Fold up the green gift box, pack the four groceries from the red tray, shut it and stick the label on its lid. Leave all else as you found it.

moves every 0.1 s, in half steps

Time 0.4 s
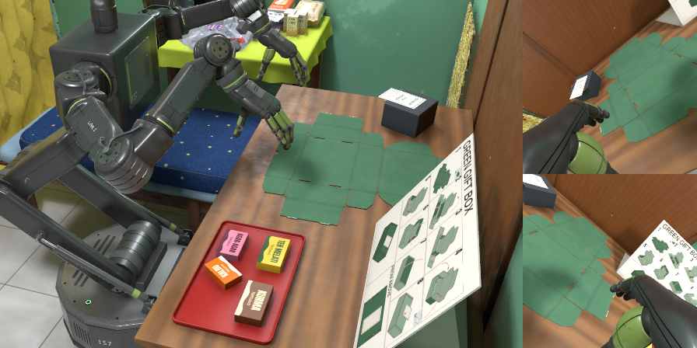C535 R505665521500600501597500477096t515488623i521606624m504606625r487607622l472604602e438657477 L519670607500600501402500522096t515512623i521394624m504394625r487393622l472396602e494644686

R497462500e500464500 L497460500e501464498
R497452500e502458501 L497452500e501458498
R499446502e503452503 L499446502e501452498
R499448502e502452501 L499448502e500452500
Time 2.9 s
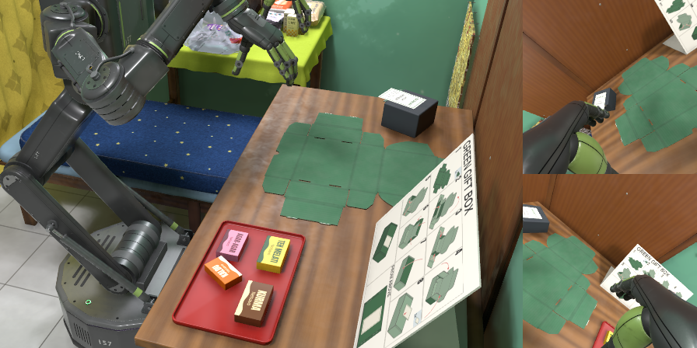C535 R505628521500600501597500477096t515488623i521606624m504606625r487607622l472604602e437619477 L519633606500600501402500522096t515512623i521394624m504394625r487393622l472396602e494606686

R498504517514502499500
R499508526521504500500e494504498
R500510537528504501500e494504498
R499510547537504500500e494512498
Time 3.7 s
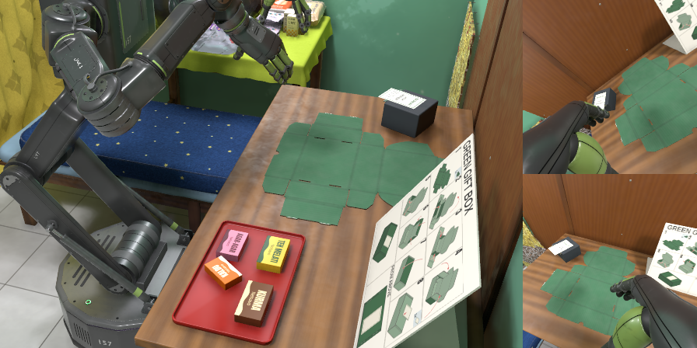C535 R504631544498582557594521473096t515488623i521606624m504606625r487607622l472604602e435624476 L518632606500600501402500522096t515512623i521394624m504394625r487393622l472396602e494606686

R486486573572518521500e486520495
R485480572578522529500e486522495
R483468568585524537500e486526495
R485456559589526544500e483526495
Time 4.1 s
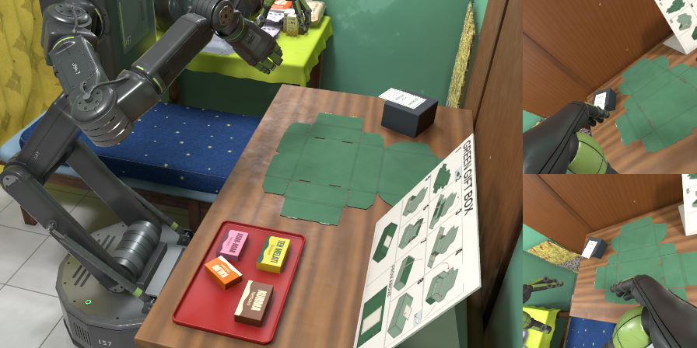C535 R501624561498533594580557482096t515488623i521606624m504606625r487607622l472604602e432629475 L519633607500600501402500522096t515512623i521394624m504394625r487393622l472396602e494606686

R489450546593528552500e479528497
R496444531595528562500e479526497
R504442514598528570500e477524496
R513446498600526574500e477524496
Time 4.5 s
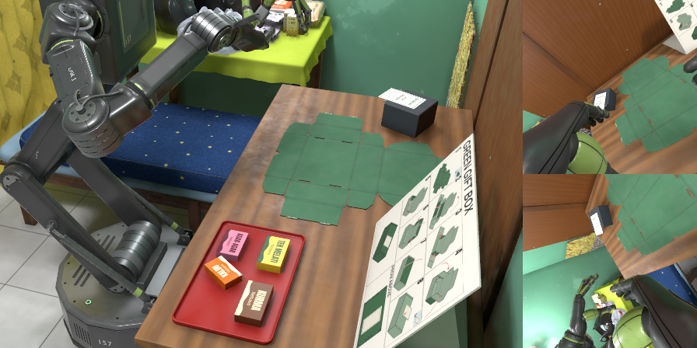C535 R503609566520465592544587524096t515488623i521606624m504606625r487607622l472604602e427634474 L519633607500600501402500522096t515512623i521394624m504394625r487393622l472396602e494606686

R518446486601522576500e477528499
R518448479603516577500e480530501
R523456467606514577500e482528503
R528476456604514578500
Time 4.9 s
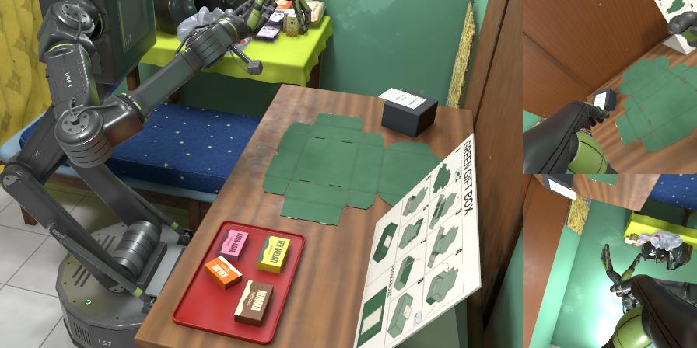C535 R509598558561433542505557582096t515488623i521606624m504606625r487607622l472604602e422640474 L519633606500600501402500522096t515512623i521394624m504394625r487393622l472396602e494606686

R533498447603514580500
R536520441602512578500
R534542440597512577500
R529564443594514577500
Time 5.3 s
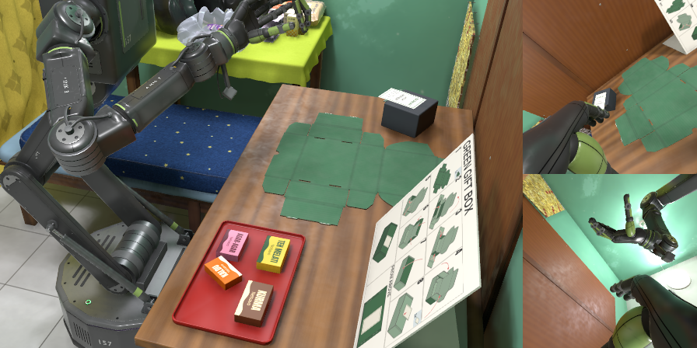C535 R519607542595470494501483599096t515488623i521606624m504606625r487607622l472604602e418645475 L519633606500600501402500522096t515512623i521394624m504394625r487393622l472396602e494606686

R519580448590518573500
R509590457584518571500e482516503
R499598465578520569500e483510498
R488598471574522565500e484510500
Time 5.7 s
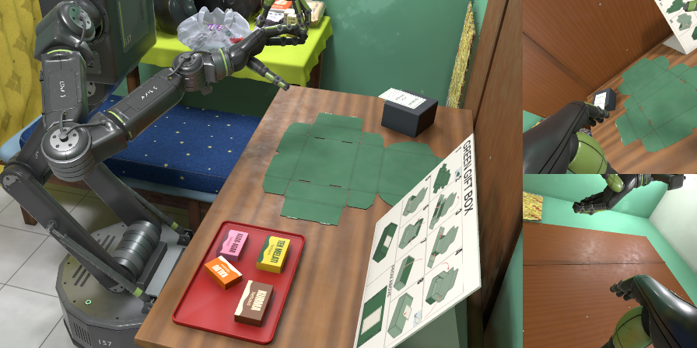C535 R520630533593531480536437569096t515488623i521606624m504606625r487607622l472604602e414649475 L519633606500600501402500522096t515512623i521394624m504394625r487393622l472396602e494606686

R476590479568522559500e483510501
R469574484561522551500e484504500
R465562488553522546500
R464556492544522541500
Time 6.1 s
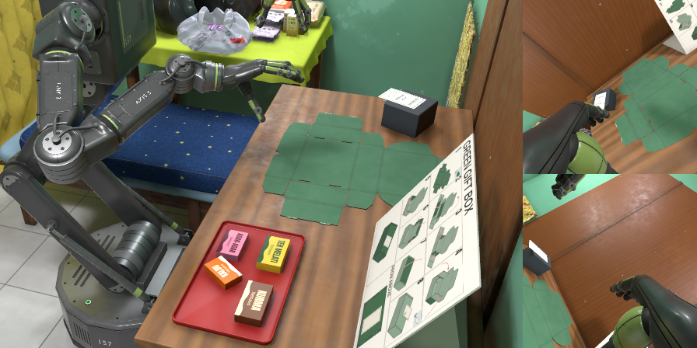C535 R513648529570570490569435530096t515488623i521606624m504606625r487607622l472604602e410650475 L518633606500600501402500522096t515512623i521394624m504394625r487393622l472396602e494606686

R464548498538520536500
R467540501530516529500
R472532499524514524500
R477524499518512519500e495492496
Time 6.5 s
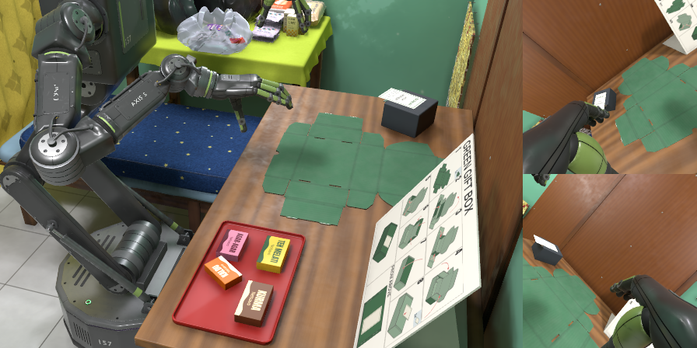C535 R506657529554584500584447507096t515488623i521606624m504606625r487607622l472604602e408651475 L519632606500600501402500522096t515512623i521394624m504394625r487393622l472396602e494606686

R483514501511508512500e497494497
R490506502505504507500
hold
hold
hold
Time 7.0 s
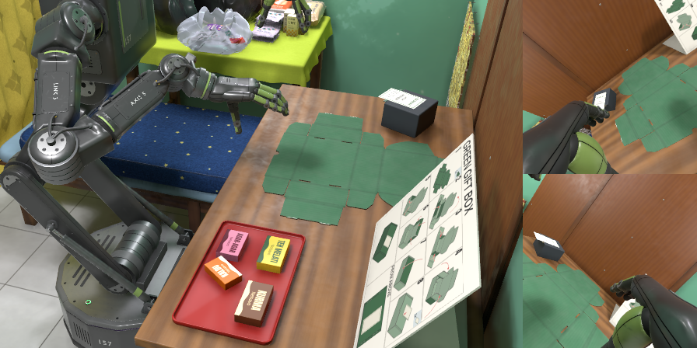C535 R504659529550587502587450503096t515488623i521606624m504606625r487607622l472604602e407650475 L519633606500600501402500522096t515512623i521394624m504394625r487393622l472396602e494606686

hold
hold
R497494503
hold
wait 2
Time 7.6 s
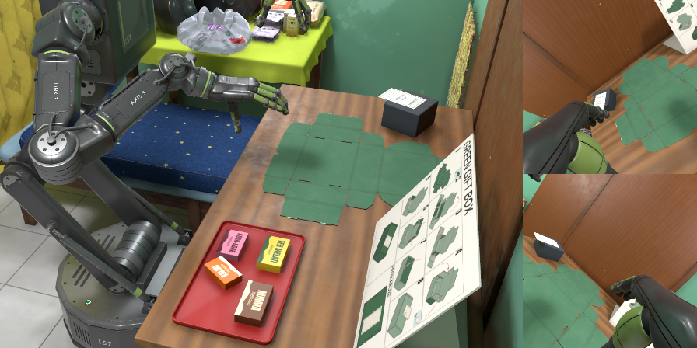C535 R504659530550587502587450503096t515488623i521606624m504606625r487607622l472604602e407650475 L519632606500600501402500522096t515512623i521394624m504394625r487393622l472396602e494606686

B502500498
B510500491
B520499481
B524499477
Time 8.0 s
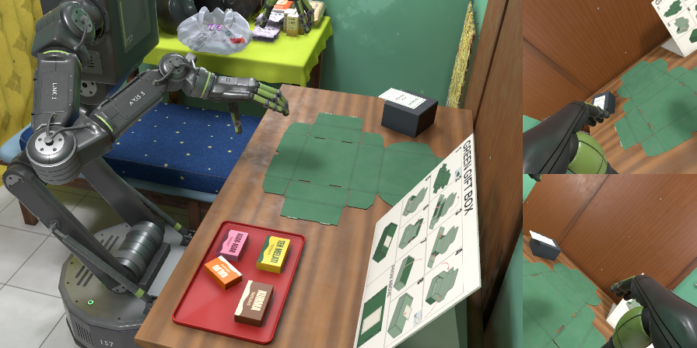C535 R505658526550586500586450501096t515488623i521606624m504606625r487607622l472604602e408650474 L521632603501600500403501525096t515512623i521394624m504394625r487393622l472396602e500606682

B518499482
hold
hold
hold
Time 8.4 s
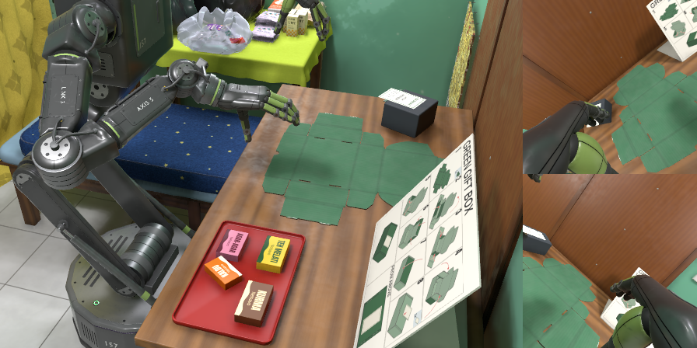C535 R509659521550587499587450498096t515488623i521606624m504606625r487607622l472604602e408650472 L528633596500600501404500528096t515512623i521394624m504394625r487393622l472396602e507606678

hold
hold
hold
hold
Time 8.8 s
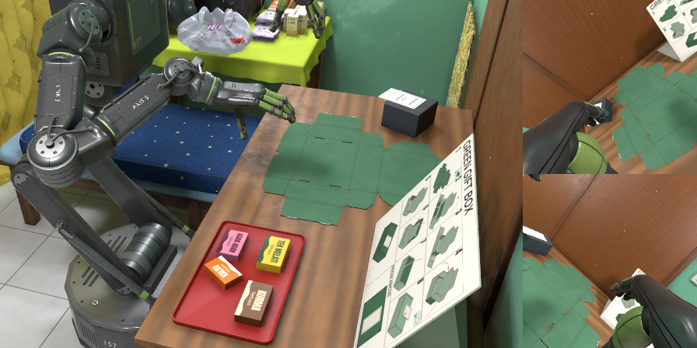C535 R508659521550587499587450498096t515488623i521606624m504606625r487607622l472604602e408650472 L527632597501600501404500528096t515512623i521394624m504394625r487393622l472396602e507606678

hold
hold
hold
R525512496499494502500t500510501i500490501m500489500r500489500l500492504 L527526502497504495500t500490501i500510501m500511500r500511500l500508504
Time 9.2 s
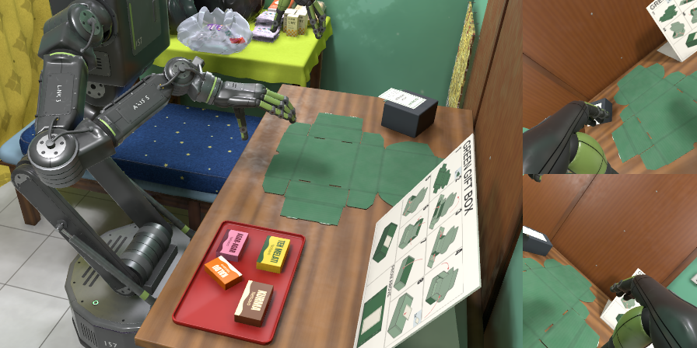C535 R508659521550587499587450498096t515488623i521606624m504606625r487607622l472604602e408650472 L527632597500600501404500528096t515512623i521394624m504394625r487393622l472396602e507606678

R555528489500486503500t500512501i500488501m500488500r500488500l500491505 L558552503495508490500t500489501i500512501m500512500r500512500l500509505
R567532487500484503500t500513501i500487501m500488500r500489500 L571564504495508488500t500487501i500513501m500512500r500512500
R562530487499484502500t500512500i500489500m500488500r500488500l501493503 L568560504493508486500t500488500i500511500m500512500r500512500l501507503
R559530488499484502500t500505500i500498500m500499500r500494500l501494502 L564562503493508486500t500495500i500502500m500501500r500506500l501506502
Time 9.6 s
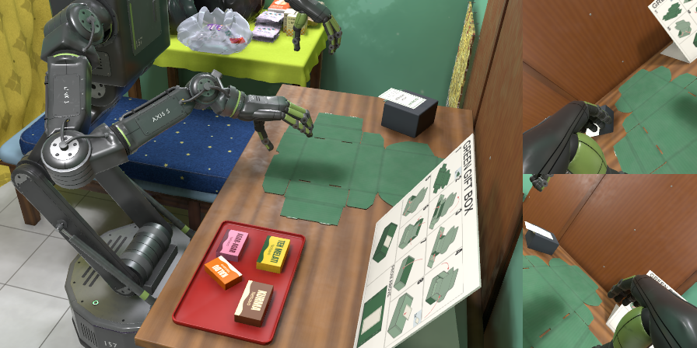C535 R521666518547588504588452508073t515503625i521590626m504592625r488592622l472595607e414652474 L541645597508600497406509533073t515498625i521410626m504408625r488408622l472405607e506615682

R559530488499484502500t501519500i500491500m500495500r500494500l501493502 L564560503493508486500t500482500i500509500m500505500r500506500l500507502
R560530486500486503500t500504500i500496500m500495500r500496500l500495501 L565560504493508486500t500496500i500504500m500505500r500504500l500505501e492534512
R560530486500486503500t500515499i500492500 L567560506493508486500i500504500m500505500e493530508
R562530487497484503500t499495500i500500499 L568562504493510486500t500498500i500502500
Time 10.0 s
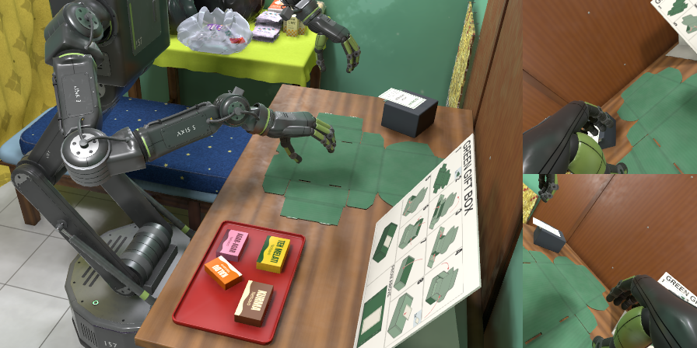C535 R534673515545589509587455518055t515514625i521583626m504585625r488585622l473587609e423651476 L556658597517598492410519538058t515488625i521416626m504414625r488415622l473413609e504623685

R562532487497484503500i500501500 L567562503493510486500t500502500i500500499m500501500
R560530486499484502500 L565562504493508486500
R560530486499484502500i500501500 L564560503493508486500i500499500
R561530485499486502500 L565560501492508485500
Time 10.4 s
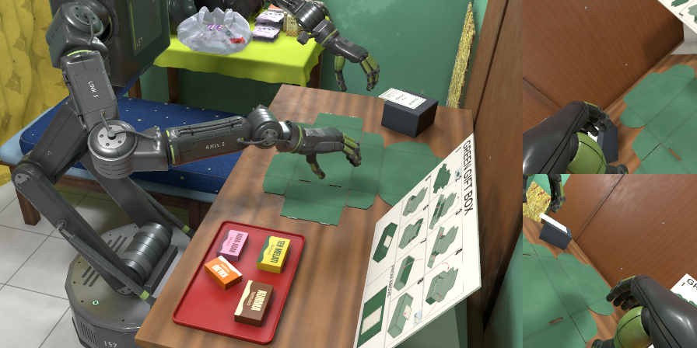C535 R548680512541590513585457529059t514510625i521584626m504584625r488585622l473587609e435649479 L572672597525596486415529544059t515490625i521416625m504415625r488415622l473413609e504631684

R561530485500486503500 L567562503492508485500
R560528486499484504500 L568562504493508486500
R556526488497486503500 L564554503495508488500e508526464
R532516494498492499500 L537532500495504490500e507514474
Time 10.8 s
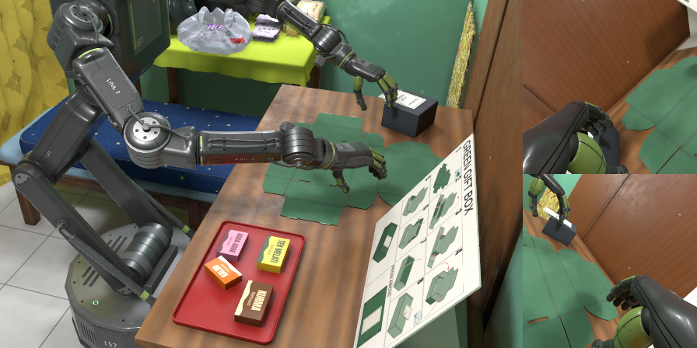C535 R562687509537591518583459538060t514510625i521584625m504584625r488585622l473587609e450650490 L587686597533592480421539547060t515490625i521416626m504415625r488415622l473413609e504638678

R507504498498496499500 Le504506490
L497496500
hold
hold
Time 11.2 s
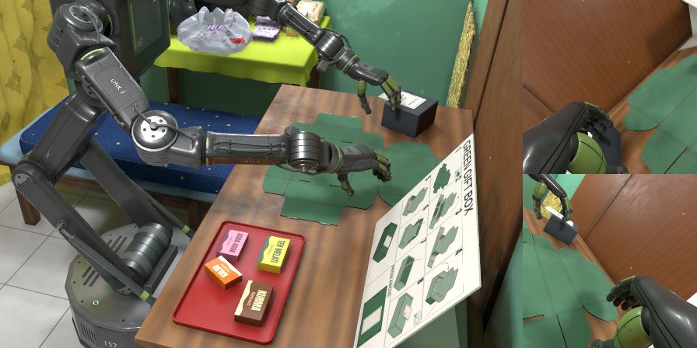C535 R563688509537591518582459540060t514510625i521584625m504584625r488585622l473587609e452650491 L589687597535591479422541547060t515490625i521416626m504415625r488415622l473413609e505638677

hold
R500500500
hold
hold
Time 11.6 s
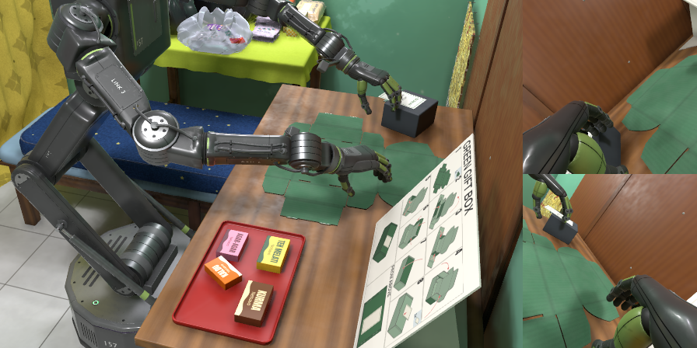C535 R563688509537591518582459540060t514510625i521584625m504584625r488585622l473587609e452650491 L589687597535591479422541547060t515490625i521416626m504415625r488415622l473413609e505638677

hold
hold
R496530499 L494502495512508492500
R494558500 L492506491523516486500
R494558500 L491508486527518484500
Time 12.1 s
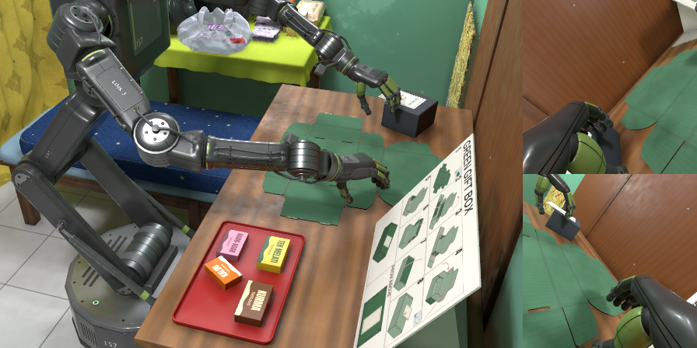C535 R563695509536591518582459540060t514510625i521584625m504584625r488585622l473587609e452653494 L588688596539591484427541555060t515490625i521416626m504415625r488415622l473413609e505638676

R497538500 L491506486527516481500
R497520500 L489510488526516483500
L491514489524516484500
Rt500499500 L494528492519512487500
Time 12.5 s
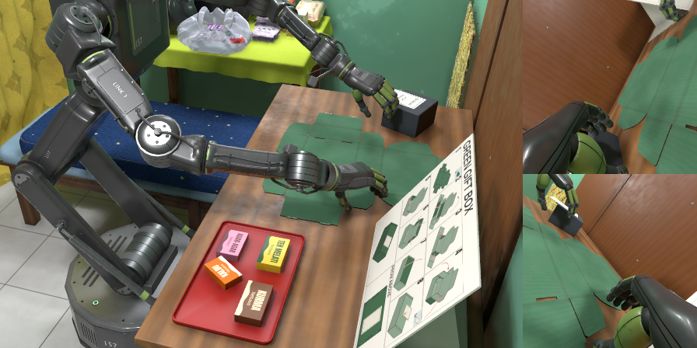C535 R563699508537591518582459540058t515511625i521584625m504584625r488585622l473587609e453655496 L587690594549587497440537571060t515490625i521416626m504415625r488415622l473413609e506638674

L495542493514508493500
Rt500498500 L498546499508504497500
Rt500498500 L500540500501502498500
L499522502
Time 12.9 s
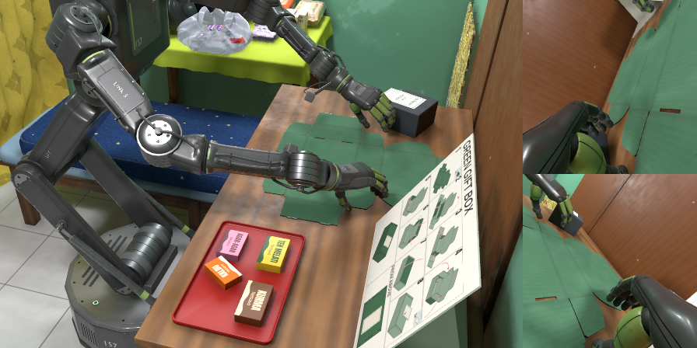C535 R563699508536592517582460540059t515510624i521584625m504584625r488585622l473587609e453655496 L587699593553585500444534575059t514490624i521416626m504415625r488415622l473413609e505643671

Rt500497500 L497512503
L500510503
Lt504502500
R497510503 L500508503t504503500
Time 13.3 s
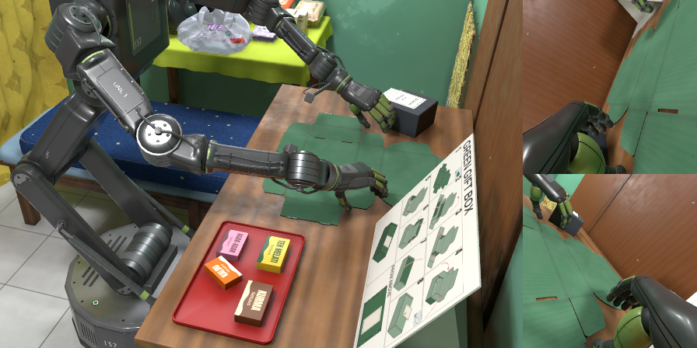C535 R563699508536591518582460540059t515511624i521584625m504584625r488585622l473587609e453655496 L586699593552585500444534576058t512489624i521416626m504415625r488415622l473413609e505643671

R489508506t500496500 L492506506t505503500
R478508507 L482502508
R462508510t502495500 L465500509t506505501
R448506513t504492500e449508464 L451500513t506506501
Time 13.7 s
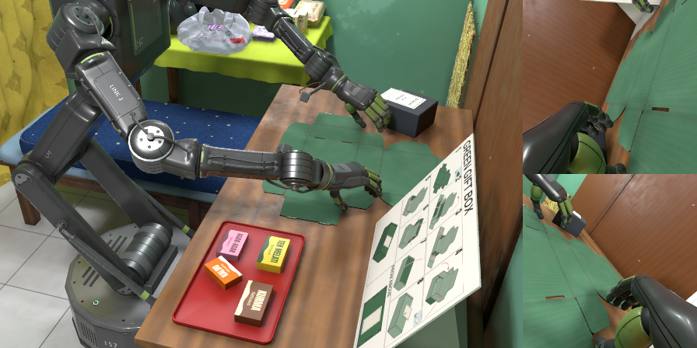C535 R558699510537591517582459540055t512514624i521584625m504584625r488585622l473587609e449656493 L582699595553585500444534576057t513487624i521416626m504415625r488415622l473413609e504644674

R433506519 L436500518t506507501
R422506522t504490501 L426502520t506508500e476508546
R414506526t504490501 L419504522e472508547
R407508527t504490501 L412504524t505507500e468508549
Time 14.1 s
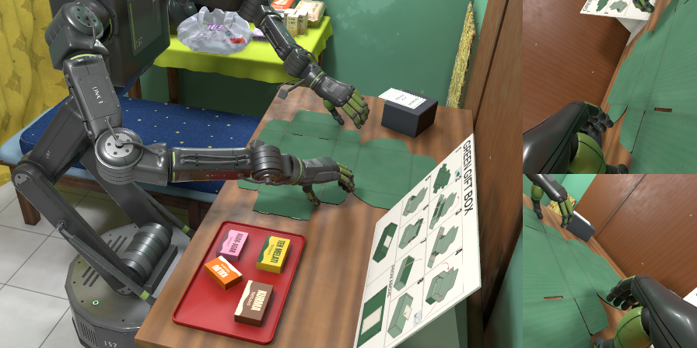C535 R542699514538591517582459540057t514512624i521584625m504584625r488585622l473587609e434656483 L567699599553585500444535575059t515489624i521416626m504415625r488415622l473413609e499646684

R404508528t504490500 L411504526e468508546
R404508528503500503500t504489500 L411504526e467506543
R410510527 L415504524t504507500
R417510525 L422504522
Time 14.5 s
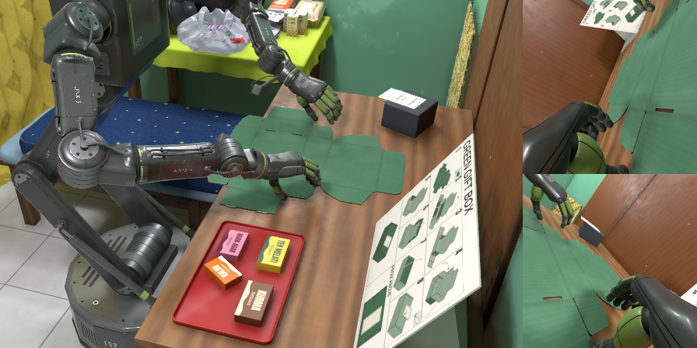C535 R526699519537591517582459540058t515511625i521584625m504584625r488585622l473587609e419653475 L551699603553585500444535575060t516490625i521416626m504415625r488415622l473413609e492647694

R431510522502500501500t504489499 L436504518
R444508518t504486499i500503500m500503500r500503500l500502500 L450504515t504509500i500497500m500498500r500497500l500498500
R467508511t504485499 L471504509t504510500
R488502505t503485499i500502500m500502500 L490498505
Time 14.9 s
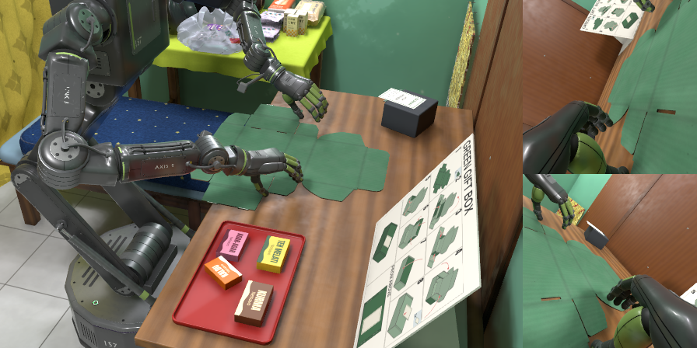C535 R516698522538591517582459540064t516508624i521587625m504587625r488587622l472589609e410652474 L541699606553585500444535575064t516493625i521414626m504414625r488413622l472411609e488647698

R503474500 L506468500t504509499
R510444498 L513440498t503507499
R510448498t499502500 L510448498t498498500
Rt497509501 Lt496494500
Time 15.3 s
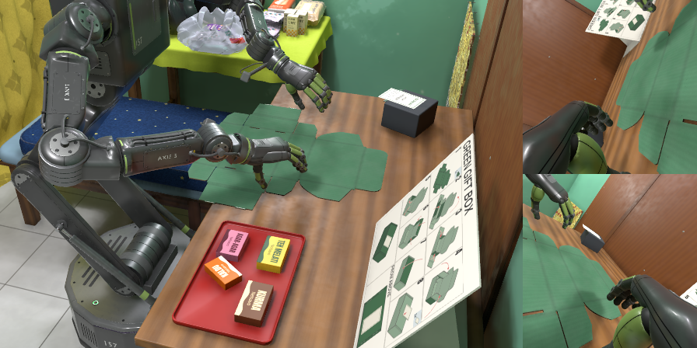C535 R517691521537591518582459540073t518498624i521587625m504587625r488588622l472589609e412650472 L543690606552585500444534575070t518499624i521413626m504413625r488413622l472411609e489643699

Rt497510501
Lt498496500
hold
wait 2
L497496503
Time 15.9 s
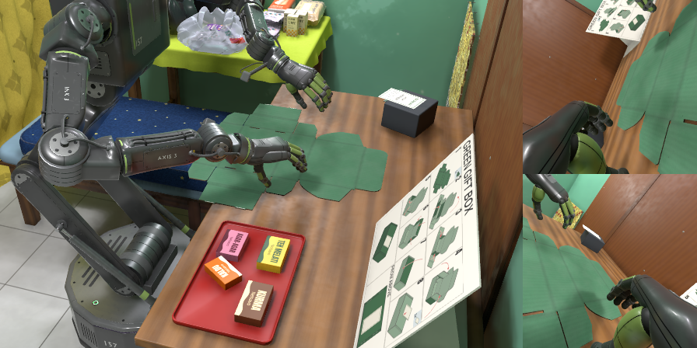C535 R517691521537591518582459540065t515506625i521587625m504587625r488588622l472589609e412650472 L543690606552585500444535575065t515494624i521413626m504413625r488413622l472411609e489643699

hold
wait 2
Li500499500m500501500
Lt500504501i499494501m500512496r500507499l500501500
Lt500511500i497488500m500531482r500528490l502519501
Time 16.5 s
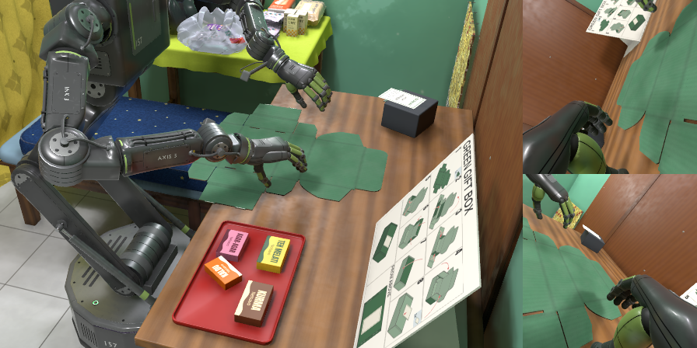C535 R517691521537591518582459540065t515506625i521587625m504587625r488588622l472589609e412650472 L543690606553585500444535575066t515496625i520409626m504421623r488417621l473412609e489643699

Lt500516499i495485498m501537463r502545466l506543488
Lt500514498i495488497m502528460r503538450l506547465
Li497493498m502513471r502518457l503528454
Ll501508464
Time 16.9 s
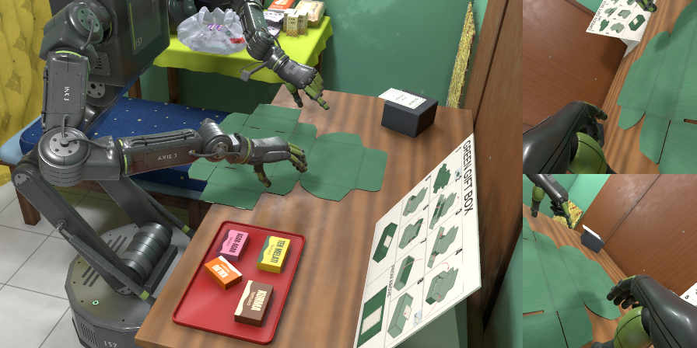C535 R517691521537591518582459540065t515506625i521587625m504587625r488588622l472589609e412650472 L543690606553585500444535575071t515511623i515395624m506456580r490460570l478462570e489643699

Lm500502493
Lm500500495r500500498l501500497
Lm500500497l501500498
R500498506497496500500t500493500i500508500m500508500r500508500l500507497 L501498498500502503500t500488501i500512502
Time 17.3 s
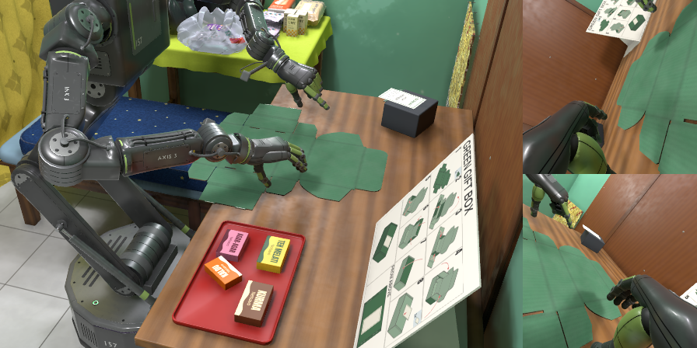C535 R517691521537591518582459540066t515506625i521587625m504587625r488588622l472589609e412650472 L543690606552585500444534575071t515512623i515395624m506457574r490460566l479461561e489643699

R512498526492486503500t500487500i500512500m500513500r500512500l500511496 L512502495502510513500t500484500i500518498
R523496547486474507500i500511500r500511500 L526504491504518522500t500485498i500516496
R528498553482470508500i500506500l500504498 L535502491503522527500t500489492i500514486
R528498553482470508500l500502499 L532502491502522525500t500489486i500505493e533448481
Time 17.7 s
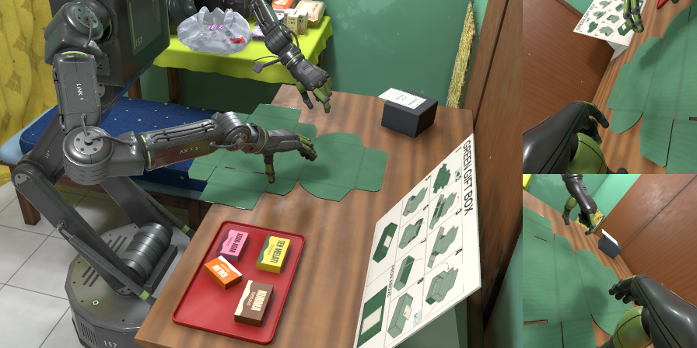C535 R522691531529595514575469559091t515493625i521600625m504599625r487600622l472599605e422650475 L548692604537593497450523584040t515492619i515418616m506457575r490460566l479461560e493637697

R526496555482470508500l500501500 L530500489502522525500i500504492e535446475
R523496552482470508500l500500501 L530500489503522527500t500496493
R522498551483470507500l500499500 L532500491503520524500t500496500i501507496m500500499r500500499l500499498e533462462
R523498550483472507500 L529500491501518523500t500500499i500500499m500500499r500499500l500500499e527488460
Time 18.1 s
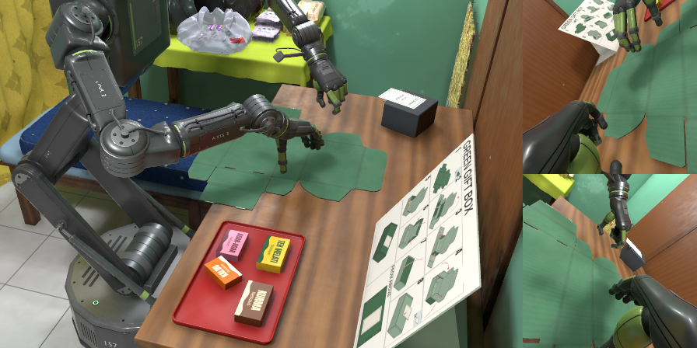C535 R527691541521597508563480575091t515493625i521600625m504600625r487600622l472599605e438650481 L554692602521598495460514591032t515486610i516421611m506457574r490460566l479461560e501627691

R526498552483472507500l500501500 L515500492500512516500i500500499m500499500e517502472
R526498552483470507500l500499501 Lm500500501
R525496554482470508500 Li500499499
R523496552481472507500l500501500
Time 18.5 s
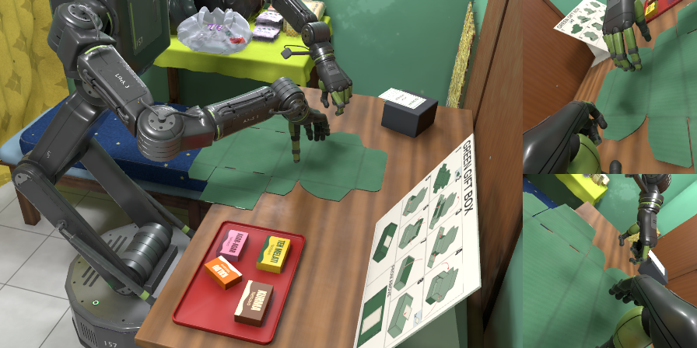C535 R534691553514599497542497591091t515493625i521600625m504600625r487600622l472598605e454648492 L556693600514599493464511593033t515486609i516420610m506456575r490459566l479461559e502626688

R515498532489482504500 L497498500r500501500
hold
R497496497
hold
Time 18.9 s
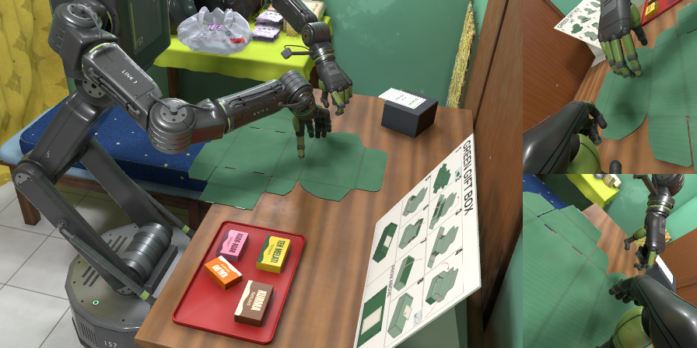C535 R535691556513599495537500593091t515493625i521600625m504600625r487600622l472599605e459646496 L556693601513599493464511593033t515486609i516420610m506457575r490460566l479461559e502627688

hold
hold
L497498500
L496498499
hold
